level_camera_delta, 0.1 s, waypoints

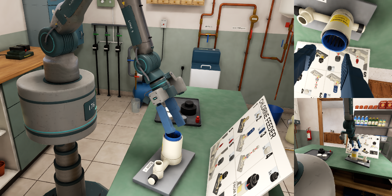R 131 428 757, 50 81 -32, 54 0 84, 60. Camera 1386, 1 40 92, 100 -3 0

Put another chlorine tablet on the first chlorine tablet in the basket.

R500498517500501501500
